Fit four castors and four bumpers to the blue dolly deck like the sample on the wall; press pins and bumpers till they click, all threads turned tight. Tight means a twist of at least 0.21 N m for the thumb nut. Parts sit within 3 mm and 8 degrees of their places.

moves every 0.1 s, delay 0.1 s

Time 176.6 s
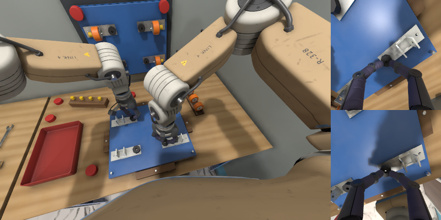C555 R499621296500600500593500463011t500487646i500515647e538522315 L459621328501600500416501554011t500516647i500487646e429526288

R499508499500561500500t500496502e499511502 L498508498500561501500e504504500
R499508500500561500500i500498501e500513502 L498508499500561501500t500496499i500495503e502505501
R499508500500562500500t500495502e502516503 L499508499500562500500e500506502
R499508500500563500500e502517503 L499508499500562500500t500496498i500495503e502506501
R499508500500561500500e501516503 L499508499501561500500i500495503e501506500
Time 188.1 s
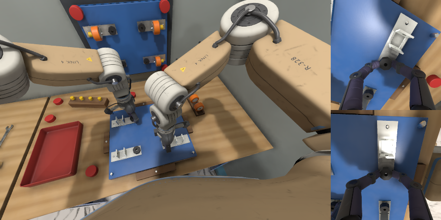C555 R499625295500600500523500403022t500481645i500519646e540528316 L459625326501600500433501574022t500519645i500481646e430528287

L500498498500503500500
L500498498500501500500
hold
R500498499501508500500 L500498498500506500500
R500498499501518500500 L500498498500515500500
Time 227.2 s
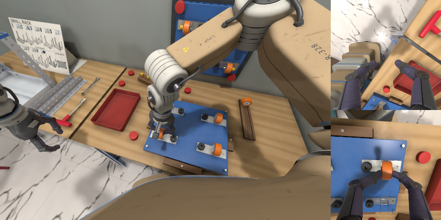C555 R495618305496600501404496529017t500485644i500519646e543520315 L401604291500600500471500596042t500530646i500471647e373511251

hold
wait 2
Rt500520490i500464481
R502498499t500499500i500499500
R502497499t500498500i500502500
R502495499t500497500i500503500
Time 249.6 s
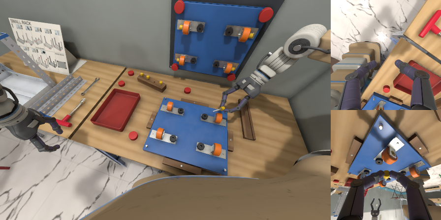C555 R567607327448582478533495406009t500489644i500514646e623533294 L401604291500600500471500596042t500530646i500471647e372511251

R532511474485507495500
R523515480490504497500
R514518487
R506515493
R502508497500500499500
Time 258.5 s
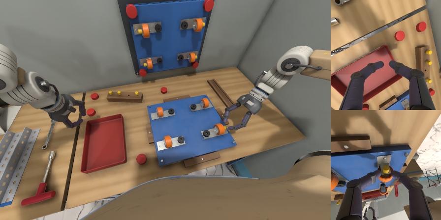C555 R569618315453582468526478406025t500480645i500521647e624537292 L412607318489595529524474594016t500518645i500486644e385512267

R470480509514497482500 L517505538515528520500e528510523
R470483508514497482500t500499500e471478529 L517504538514527522500e531512523
R471485507513498483500e463472531 L518504539513525523500e530521522
R473487506512498486500e458470529 L518505541512523525500e530528519
R474488506510498487500e455471525 L518506543511521525500e531530519
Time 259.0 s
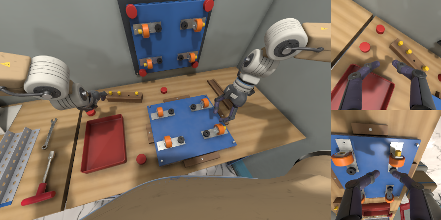C555 R557610319479597486526491404028t500477646i500523647e613527303 L421609338480580556570472565028t500523646i500478646e400519279

R474488506508499490500e453471520 L519505542510518523500e531531515
R475488506505499492500e456476515 L517506539508514519500e527529511
R478489505503499495500e467485510 L514506532506509513500e520527507
R482491504e478492506 L511508526503505507500e516524504
R490495502 L506509515
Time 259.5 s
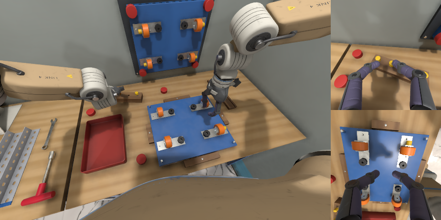C555 R543603324500600500528500404029t500477646i500523647e591514313 L432613362473559576594498535028t500523646i500478646e415534286

R496497500 L502509507
L500506501501500500500
hold
hold
hold
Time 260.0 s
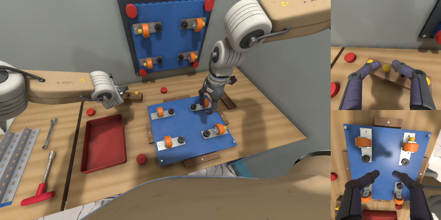C555 R541602325500600500528500404029t500477646i500523647e589512313 L434617367473558577594500534028t500523646i500478646e419539287

hold
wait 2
L498498498
hold
L499499498
L499499498
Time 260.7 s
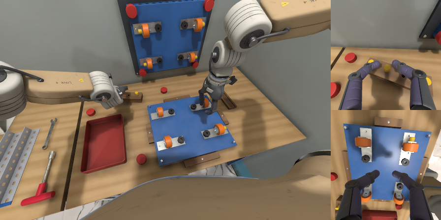C555 R541602325500600500528500404029t500477646i500523647e589513313 L433617367473558577594500534028t500523646i500478646e418539287

hold
hold
L501506499
L502513499e503514500
L501513499e501516499
L499509499e499512499
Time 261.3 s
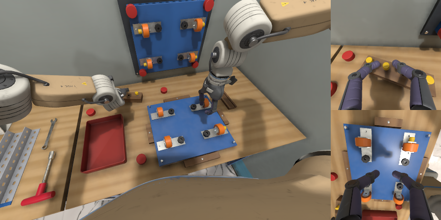C555 R541602325500600500528500404029t500477646i500523647e589513313 L434621367473558577594500534028t500523646i500478646e419542287

L499505499501501500500e500508499
L500501498e500505499
L500498498500500500500
hold
hold
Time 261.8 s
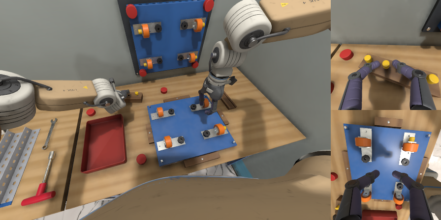C555 R541603325500600500528500404029t500477646i500523647e589513313 L434623367473557577594500533028t500523646i500478646e418545286

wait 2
Lt500495500i500504500
hold
Lt500495500i500504500
Lt500495500i500504500
Lt500495500i500504500
Lt500495500i500504500
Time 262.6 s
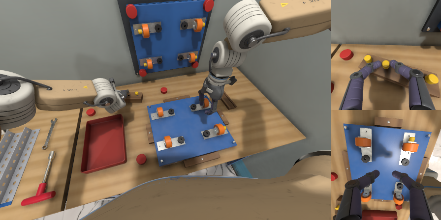C555 R541603325500600500528500404029t500477646i500523647e589513313 L434623367473557577594500533017t500517646i500483646e418545286

Lt500492497i500510496
Lt500476487i500534480
Lt500464474i500550459
Lt500461470i500553452
L499495498
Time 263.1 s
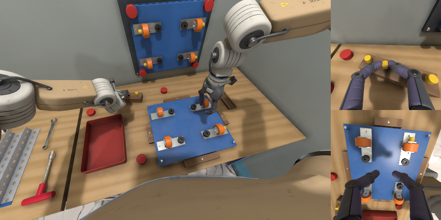C555 R541603325500600500528500404029t500477646i500523647e589513313 L434623367473557577594500533010t500512645i500485645e418545286

L499489498t500463472i500554452
L499483498
L499482498
L501482497500499497500
L505483493499498493500
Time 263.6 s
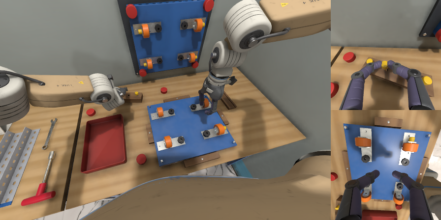C555 R541603325500600500528500404029t500477646i500523647e589513313 L434618367473557577594500533009t500511644i500485645e417541286

L510487487498496486500
L514495481497494478500
L517501479495492472500
L517503479493490468500
L516504479491488467500
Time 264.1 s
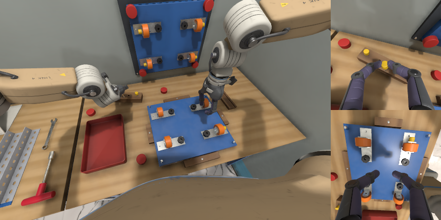C555 R541603325500600500528500404029t500477646i500523647e589513313 L440614360486567572587474542009t500511644i500485645e408539284

L515504480489487467500
L515504481486486468500
L514503483485485470500
L513504483484485471500
L514505483482484472500
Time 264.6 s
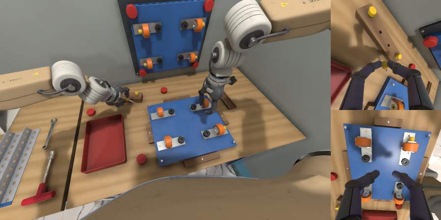C555 R541603325500600500528500404029t500477646i500523647e589513313 L450617350514582556547445569009t500511644i500485645e397544279

L514505482480484474500
L515504481478484476500
L516504481477484477500
L517506481477485480500
L517506481478487483500
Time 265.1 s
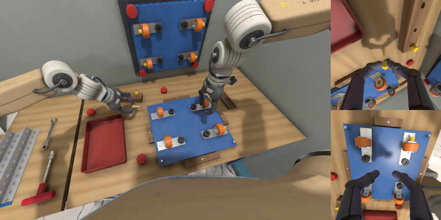C555 R541603325500600500528500404029t500477646i500523647e589513313 L457620341538586534502462593009t500511644i500485645e395551277

L518505482481489486500
L519504483486492491500
L519504484492496496500t500464473i500554451
L519503488496499498500
L516501495
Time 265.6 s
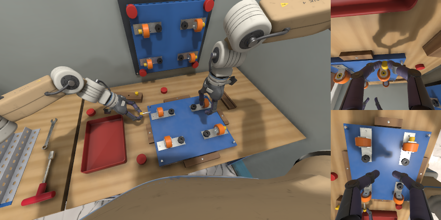C555 R541603325500600500528500404029t500477646i500523647e589513313 L469623330555582514476499597009t500511644i500485645e398557277

L511499499
hold
hold
hold
hold
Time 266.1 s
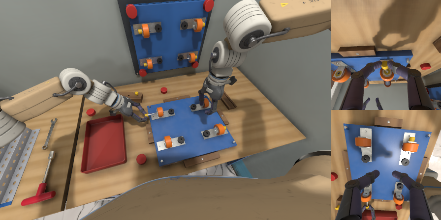C555 R541603325500600500528500404029t500477646i500523647e589513313 L474624329555582513477500597009t500511644i500485645e401558278

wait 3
L500499501500502500500
L501499503501503500500
L502499503501503500500
L504499501
L504499499
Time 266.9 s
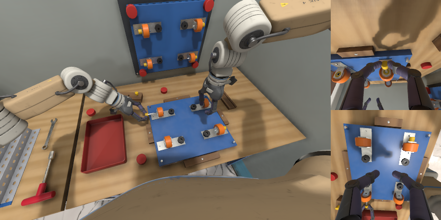C555 R541603325500600500528500404029t500477646i500523647e589513313 L474624331556582512480499598009t500511644i500485645e403557279

L503498499
L503498499
L503499500
L502499499
hold
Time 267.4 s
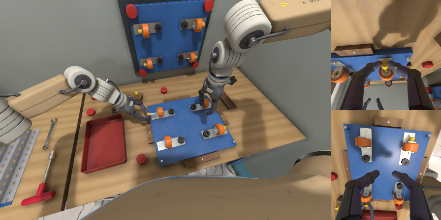C555 R541603325500600500528500404029t500477646i500523647e589513313 L476624331556582512480499598009t500511644i500485645e405557280

hold
Lt500464474i500554450
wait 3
L504498500
L509498501
L511499501
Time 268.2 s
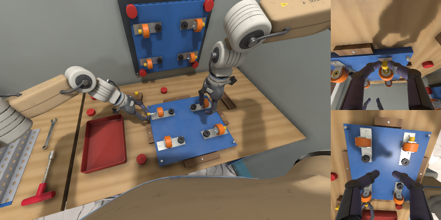C555 R541603325500600500528500404029t500477646i500523647e589513313 L477624332556582512480499598009t500511644i500485645e406557280

L511499501
L513498502
L514498502
L514497502500500499500
L517497502
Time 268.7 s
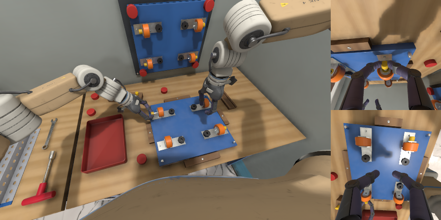C555 R541603325500600500528500404029t500477646i500523647e589513313 L482624333555582512480500598009t500511644i500485645e411557282

L518498502
L518497501t500463472i500553454
L516498501
L512498500
hold
